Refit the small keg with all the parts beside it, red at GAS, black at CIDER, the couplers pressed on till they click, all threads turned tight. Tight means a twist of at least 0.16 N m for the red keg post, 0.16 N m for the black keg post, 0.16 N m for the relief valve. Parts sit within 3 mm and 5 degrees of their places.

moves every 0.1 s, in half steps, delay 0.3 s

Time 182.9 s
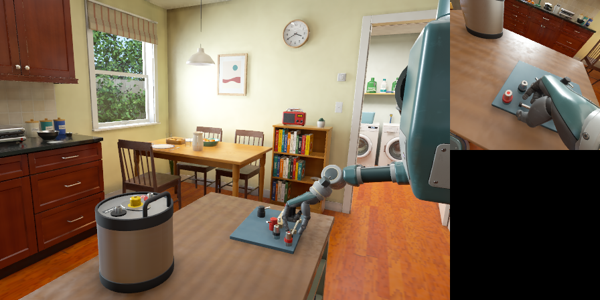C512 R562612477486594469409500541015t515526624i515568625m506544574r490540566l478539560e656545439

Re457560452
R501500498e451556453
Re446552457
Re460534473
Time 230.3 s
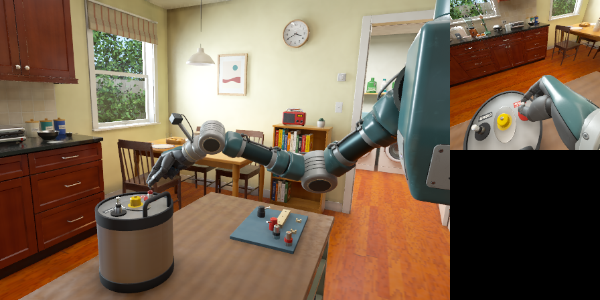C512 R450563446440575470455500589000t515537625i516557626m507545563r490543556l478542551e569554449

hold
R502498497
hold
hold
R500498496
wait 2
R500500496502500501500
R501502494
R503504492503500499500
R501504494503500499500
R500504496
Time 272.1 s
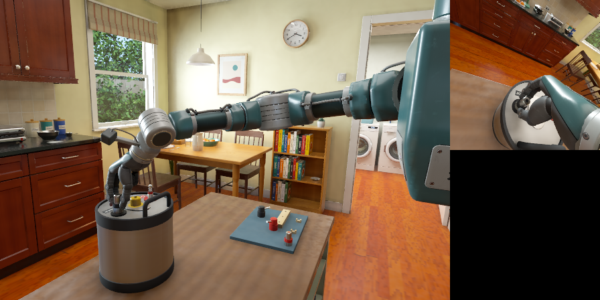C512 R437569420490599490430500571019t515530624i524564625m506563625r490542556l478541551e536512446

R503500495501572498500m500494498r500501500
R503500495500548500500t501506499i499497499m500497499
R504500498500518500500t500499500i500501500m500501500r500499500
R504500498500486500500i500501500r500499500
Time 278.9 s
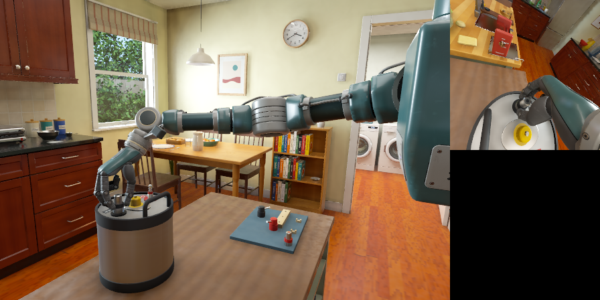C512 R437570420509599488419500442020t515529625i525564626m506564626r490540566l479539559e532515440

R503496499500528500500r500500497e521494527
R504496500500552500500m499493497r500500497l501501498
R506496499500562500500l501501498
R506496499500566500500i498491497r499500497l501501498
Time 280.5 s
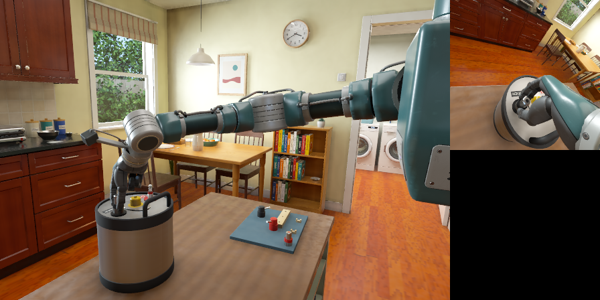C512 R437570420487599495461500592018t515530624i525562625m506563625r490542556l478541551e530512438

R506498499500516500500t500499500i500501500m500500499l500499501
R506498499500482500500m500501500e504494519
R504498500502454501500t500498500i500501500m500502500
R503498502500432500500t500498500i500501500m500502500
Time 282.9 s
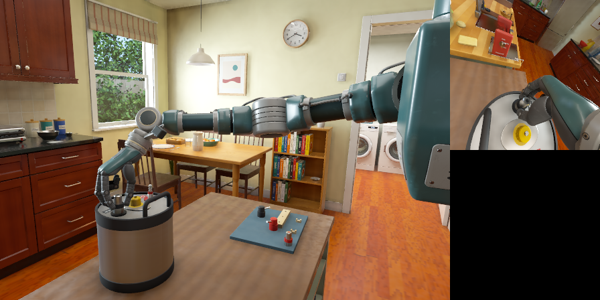C512 R437569420508599488419499441020t515528625i525563627m506563627r491540566l479539559e533516440

R504498500503534499500t501513496i498492497r500500497e522494533
R506498499500554500500i498491497r500500497l501501497
R506498499499564502500
R504498498500568500500t502512497m500492497r500500497l500500498
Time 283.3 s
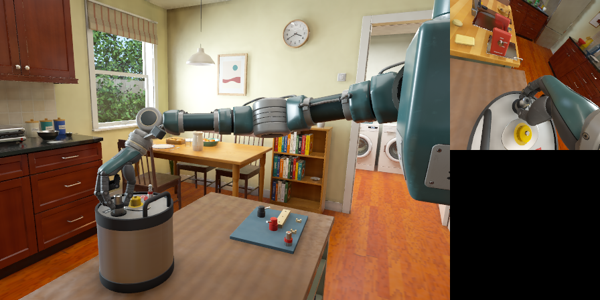C512 R437570420508599489416501446018t515530624i524563626m506563625r490540563l479539557e533516441

R505498496500570500500l500500498e509492515
R505498496500572500500e509526501
R505498496500576500500i499491497r500501498l500501498e497536486
R505498496500586500500
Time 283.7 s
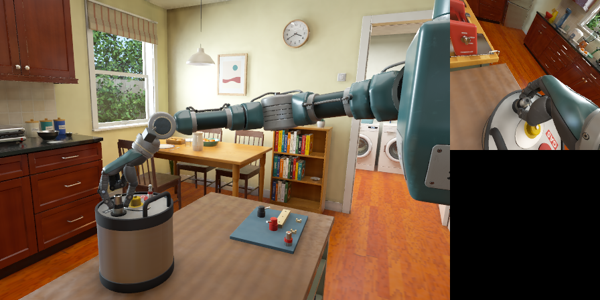C512 R437570420502599486400500491018t514530624i524564626m506563626r491540560l479540554e540513451

R505498496500592500500
R505498496501594498500r499501499l500501499
R503498495501596498500
R503500495501596498500e446496417
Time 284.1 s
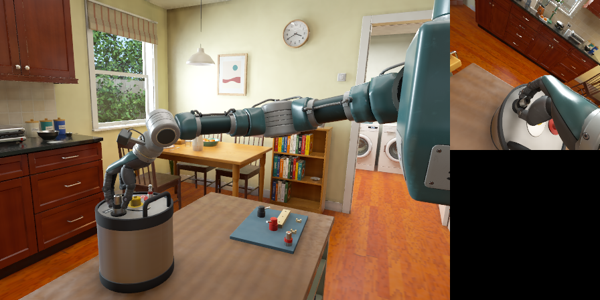C512 R437570420493599487413500549018t515530624i525563626m506563626r491541558l479541552e540517449

R503500495501592498500r500501499
R503500495501580498500e451478408
R503500495501564498500t501510497i499494498m500495498
R504498498502534501500t500503499i499498499m500498499
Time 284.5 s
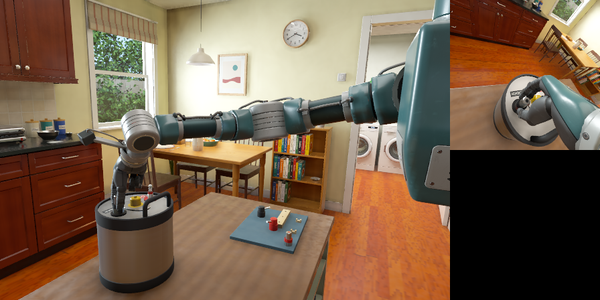C512 R437570420487599495466501594018t515530624i524563625m506562625r490542557l478541551e530518436

R504498498502506501500t500499500i500501500m500501500r500499501e495490490
R503498499500474500500i500501500m500501500e510494530
R503498499500448500500t500498500i500502500m500502500
R502498501500426500500t500498500i500502500m500502500
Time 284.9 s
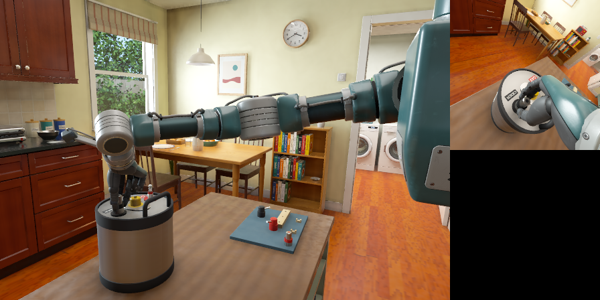C512 R437570419486599501503500600019t515529624i525563625m507563625r490542556l478541551e523515421

R502498501500412500500t500496500i500503500m500504500
R502498501499406502500t500498500i500503500l500500501e549494584
R500498500499406502500r500499504l501498502
R498496499500406500500i499501500l500498505
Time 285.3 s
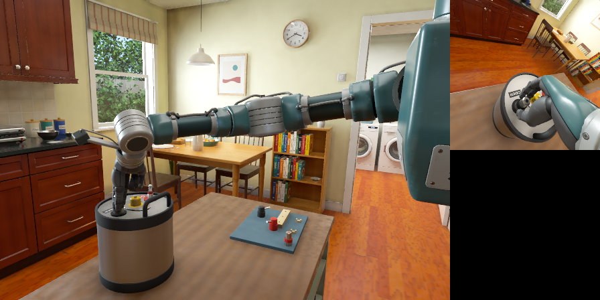C512 R437570420488599495461500592024t515527624i525566625m507566626r490541557l478541551e528515432

R499498497499408502500i499500500l500499503
R498498499499416502500r500500505l500499502e522492525
R497498501501424503500l500500502
R497496498501430503500
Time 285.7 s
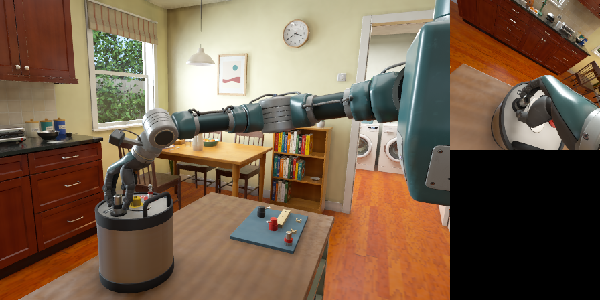C512 R437570420495599488411501545029t515525624i524569625m507568626r490540561l479539555e538514448

R498498499499432502500r500500502
R498498499500430500500l501500502
R499500497500432500500
R500500496502436501500i500499500m500499500l501500502
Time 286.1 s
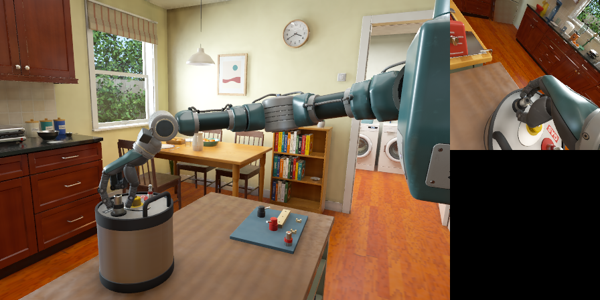C512 R437570420502599487400500490029t515525624i524569625m507568626r490540565l478539557e540514451

R503502495502454501500t500505500i500495500m500494500
R503500495i500495500l500500501
Rt500505500i500495500m500494500
Rt500499500i500494500m500500499
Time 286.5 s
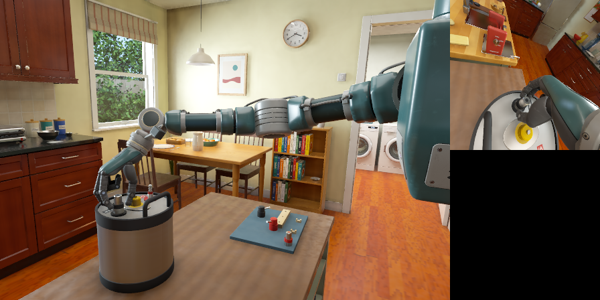C512 R437570420508599489416500445028t515525624i524568625m507568626r490540566l479539559e534516443

R504498498500500500500t500504499i499497499m500496498
Rt501509497i499495498m499493497r500500498l500500498
Rt501515496i499493497m499491497r500500497
R504498500502518501500l501500497
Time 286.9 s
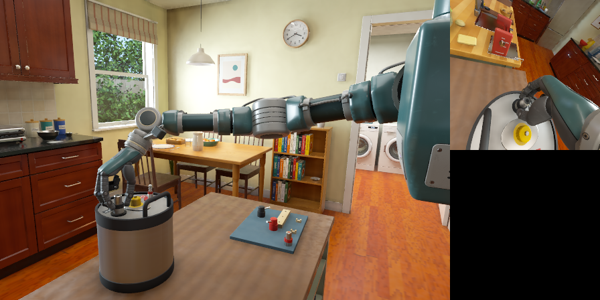C512 R437570420508599489419500442022t515528625i524564626m507565626r490540566l479539559e533516440

R504496500502544501500t500508498i499495498m500495498r500500497e529496544
R506496499500562500500r500500497l501501498
R504496498498570499500t501509498i498494499m500494498r500500497l500500498
R505496496500570500500t502511497i499492498m500492497r500500497l500500498e518490523
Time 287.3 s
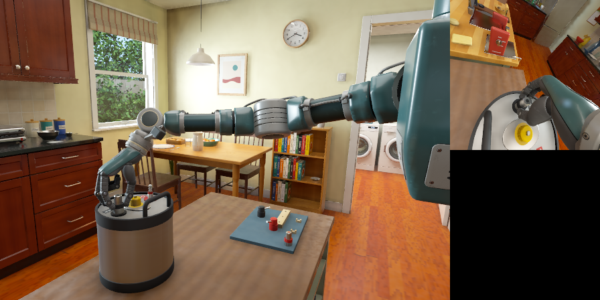C512 R437570420507599489414500450018t515530624i524564625m506563625r490540563l479539557e534517442

R505496496500574500500t502512497r500500497l500500498e512516507
R505498496500578500500l500501498e503532492
R505498496500584500500r500501498l500501498
R505498496500594500500l500501498
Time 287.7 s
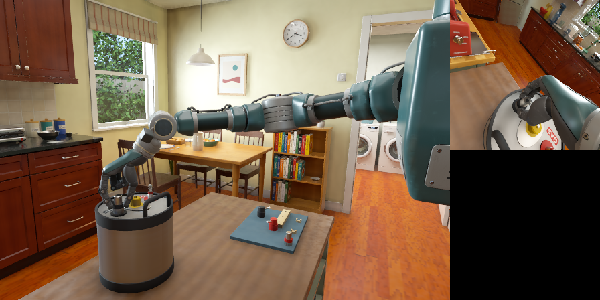C512 R437570420501599487400501498018t515531624i524564626m506564626r491540560l479540554e540514451

R503498495500596500500
R503498495500584500500r499501499l500501499
R503498495501564498500t501508498i499495499m500495498
R502496497501532498500t500502500i500499500m500499500r500500501
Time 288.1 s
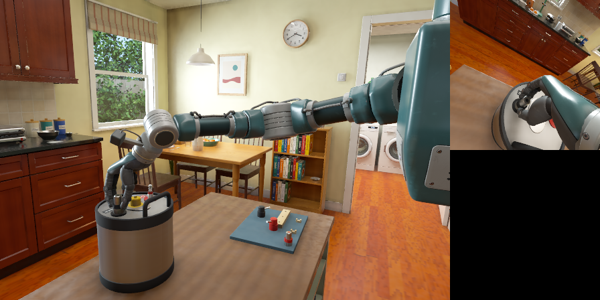C512 R437570420492599489420500560018t515531624i525564626m506563625r491541557l479541552e539519448

R503496499500500500500t500499500i500501500m500501500r501499501l500499501e497494498
R503498499500466500500i500502500m500502500e515492526
R501498498500438500500t500499500i500503500m500502500
R500498500500416500500t500498500i500503500m500503500
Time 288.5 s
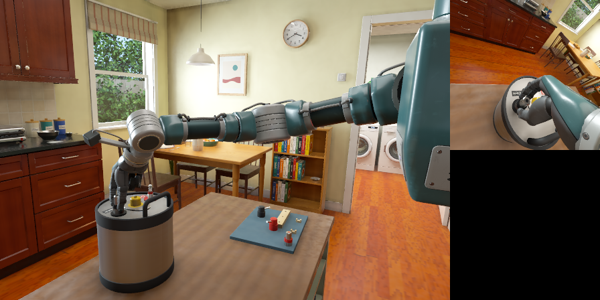C512 R437570419488599493447500585020t515529624i525564626m506564626r490541557l478542551e532520438

R500498500500408500500t500497500i500503500m500503500e532492543
R498498499501412503500t500498500i500502500r500500501l501500501e522484533
R497498498501420503500i499500500r499499502l501498502
R498498496499424502500r499501504l501499505
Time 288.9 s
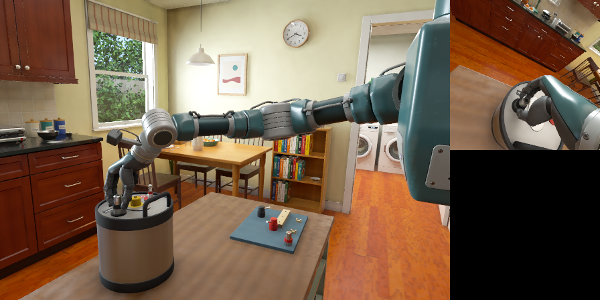C512 R438570420494599488413501549025t515528624i525568626m506567626r491540558l478540552e538519446

R499500497499426502500t500499500r499500504
R499500497499428502500r500499503
R499500497502430501500r500499503l500500503
R499500497502432501500t500501500i500498500m500498500r500500503
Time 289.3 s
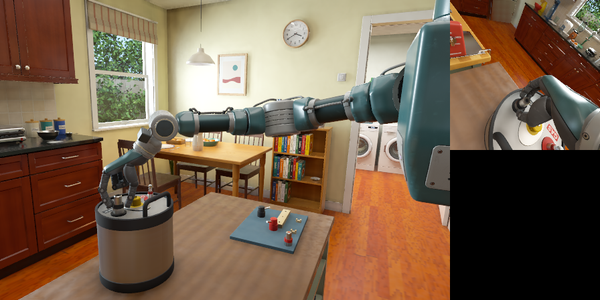C512 R437570420502599486400500492027t515526624i524568626m506568626r490540561l479539555e541517451

R501500494500452500500t500505500i500494500m500494500
Ri500494500l500500501
Rt500505500i500493500m500494500
Rt500501499i500497499m500498499
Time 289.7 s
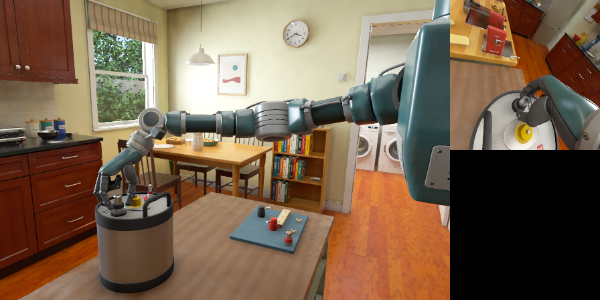C512 R437570420508599488417500445027t515526624i524567626m506567626r490540565l479539559e534518442

Rt501506498i499495498m500495497l500500499
Rt501511497i498493498m500493497r500500497l500500497
Rt501515496i498491497m499492496l501500497
R504496500502518501500m499492497r500500497
R504496500502540501500t501513496r500500497l501501498
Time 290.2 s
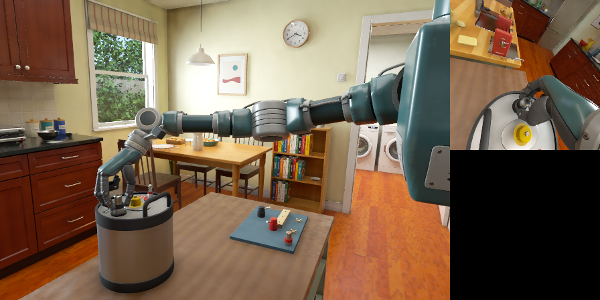C512 R437570420508599488419500442020t515528624i525563626m506564626r490540566l479539559e533518439

R506496499500558500500t501512497i499493498m500494498l500500498e535496546
R506496499500568500500t502513496i498492497m500493497r500500497l500500498
R506496499500574500500i498491497r500500497l500500498e523506524
R506496499500576500500m500492497l500501498
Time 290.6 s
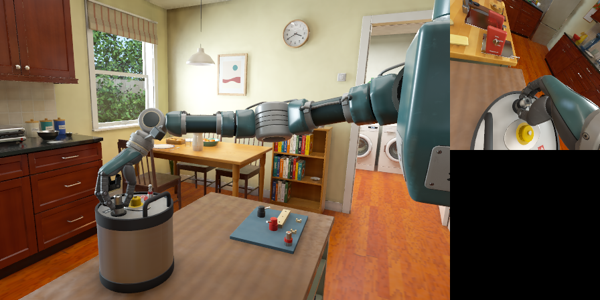C512 R437570420507599488411500453018t514530624i524563626m506563625r490540562l479539556e536519444

R504496498500578500500t502512497r500501498l500501498
R504496498500582500500
R505496496500586500500
R505498496500588500500r500501499l500501499
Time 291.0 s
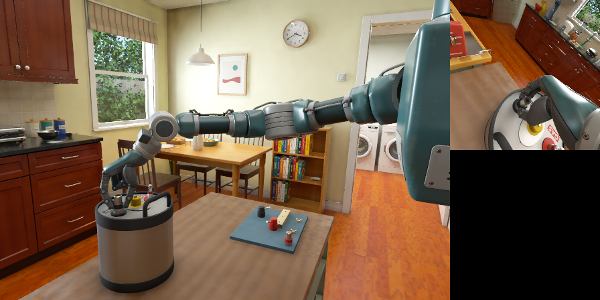C512 R437570420500599486400500505018t514531624i524564626m506564625r490540559l479540553e542519450

R505498496500586500500
R505496496501576498500t501510497i498491498m500494498l500501499
R504498498501560498500t500506499i499494499m500496499
R504498498501532498500t500502500i500498500m500499500
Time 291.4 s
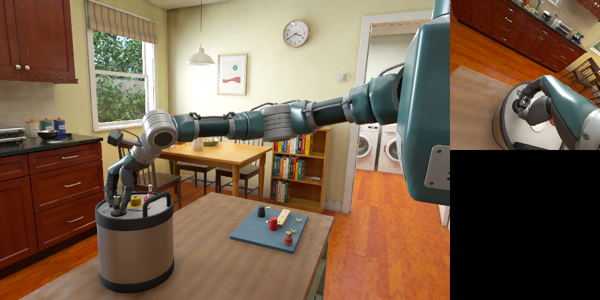C512 R437570420491599489422500563018t515530624i524563626m506563625r490541558l478541552e538520445

R504498498500506500500t501500500i500501500m499500500l500499501
R503498499500476500500t501500500i500502500m500501500
R503498499500450500500t501499499i500502499m500502499
R502498501500430500500t501498499i500502499m500503499e534496552
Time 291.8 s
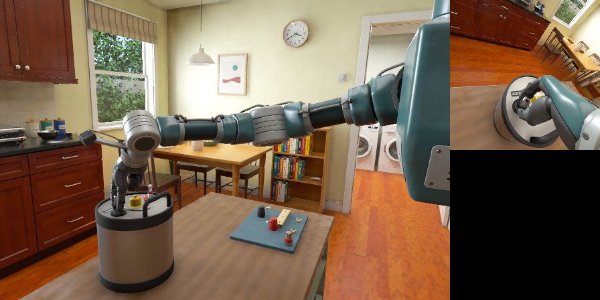C512 R437570419487599494456500590019t514529624i524563626m506564626r490541557l478542551e531521436

R500498500500416500500t500495500i499505500m500505500r500499501
R498498499500410500500i499505500r500499504l500500502
R499498497499410502500t500497500i499503500l501498503
R498498496499422502500t500499500r500500506l501499505e513492517
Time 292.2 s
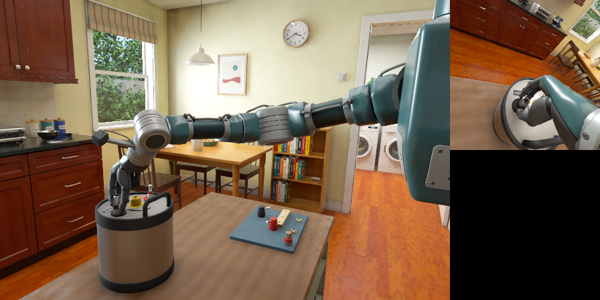C512 R438570420490599491430500572023t515528624i525566626m506566625r490541557l478541552e536521443

R497496498501438503500
R499496497500464504500r500500504l500500503
R502498497
Rl500500502
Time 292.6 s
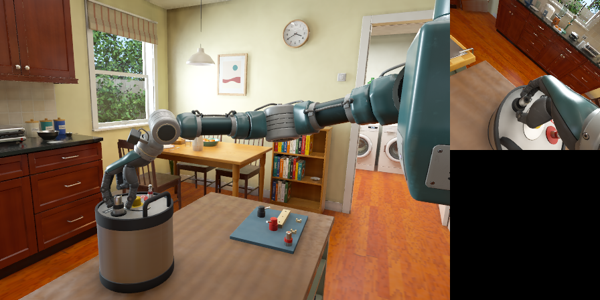C512 R438570420499599487401501516031t515524624i523570626m506569626r491540561l479539555e541520450

R501498498500500500500r499500501
Ri500499500
Rr500500501
hold
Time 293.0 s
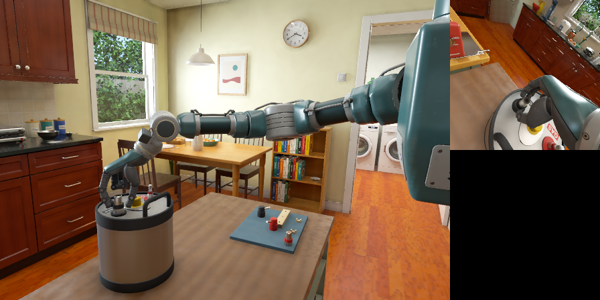C512 R437570420499599486400499500032t515523624i523570625m506569626r491540565l478539559e542520450

hold
hold
hold
R500500496
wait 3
R501500494t500502500i500499500m500498500
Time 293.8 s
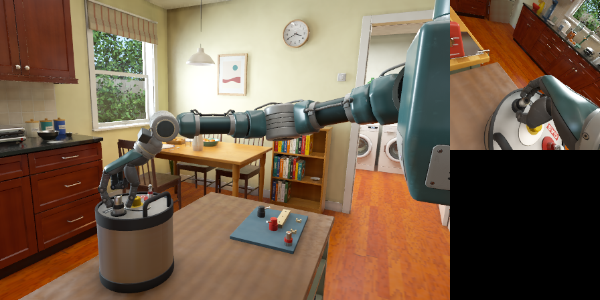C512 R437570420500599486400500500031t515523624i523569625m506569626r490540566l478539560e542520450

R501502494t501507499i500497499m500496499r500500498l501500499
R501502494t500505500i500495500m500495500r499500500l501500500
Rt500504500m500495500
R502498497500502500500t500502500i500496500m500495500r500500501
Rt500498500i500495500m500500499
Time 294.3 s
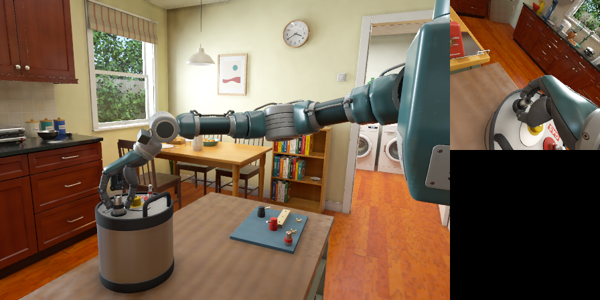C512 R437570420500599486400500500025t515527624i523568625m506567625r490540565l479539559e541520450

Ri500497500m500500499
Rt500505499i500498499m500496499r500500499
Rt501510498i499496498m500494498r500500497l500500497
Rt501512497i499495498m500493498
Rr500500497
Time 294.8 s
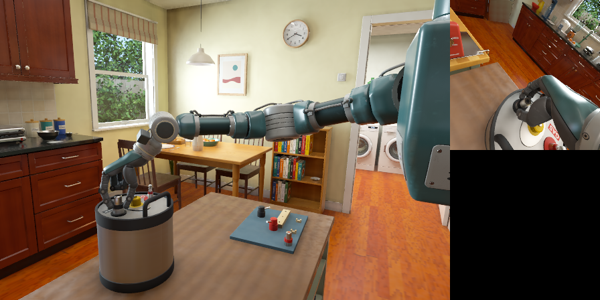C512 R437570419499599486400500501022t515527624i524563626m506565625r490540566l479539560e541520450

R502498497500506500500t501516495i499491497m500490496r500500497l501500498
R502498497500510500500t501517495r500500497l501501498
R500498496500516500500m499489496r500500497l501501498
R500498496500520500500t502517495r500500497l500500498
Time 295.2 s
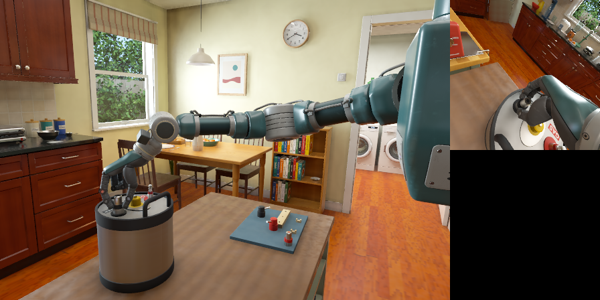C512 R437570419499599486400500502019t515530624i524563625m506564625r490540563l479539557e541520450

R503498495500520500500l500500498
R502498497501520498500t504519494i498492498r500501497l500500498
R502498497501520498500t505522492i498490497m500487494l500501498
R502498497500522500500t506524491i498489496m500486493
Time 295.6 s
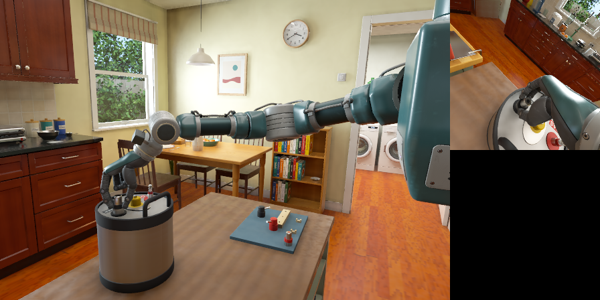C512 R437570419498599486401500514018t513530624i524562625m506564625r490540559l479540554e541520450

R502498497500522500500t507526490i498488496m500485493r499501499l500501499
R501498494500520500500l500501499
R501498494500520500500r499501499
R500498496500520500500
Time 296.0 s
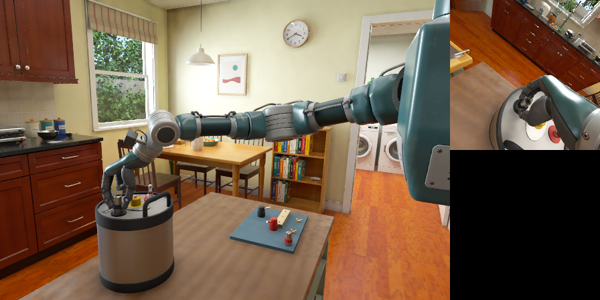C512 R437570419496599487404500529017t512531623i524562625m506564625r490541557l479541552e541520449

R500498496500516500500e491494492
R502498497500512500500t510526490m499484493r500502500
R502498497502508501500
R502498497502508501500
